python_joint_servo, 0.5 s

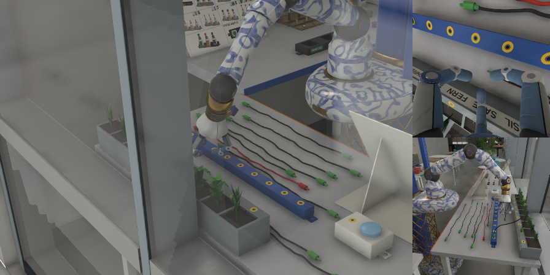R joints -1 56 7 79 -36 53 -42, 614 -38 65, 1 -38 -92, 31 88 -36, 35, tips 0 -26 132, 22 12 132, -22 13 133. Torso joints 576. Base. Camera 1569 1372 1013, -50 -73 -47, -81 58 -5
arm.servo_j([-0.026, 0.969, 0.127, 1.383, -0.636, 0.928, -0.733])
arm.gripper.move(0.035)
arm.move_thumb(0.000, -0.026, 0.132)
arm.move_index(0.022, 0.012, 0.132)
arm.move_middle(-0.022, 0.013, 0.133)
torso.move(0.576)
base.move(0.000, 0.000, 0.000)

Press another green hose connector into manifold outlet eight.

arm.servo_j([0.138, 0.962, 0.194, 1.390, -0.299, 0.804, -0.290])
arm.gripper.move(0.036)
arm.move_index(0.022, 0.013, 0.132)
torso.move(0.575)
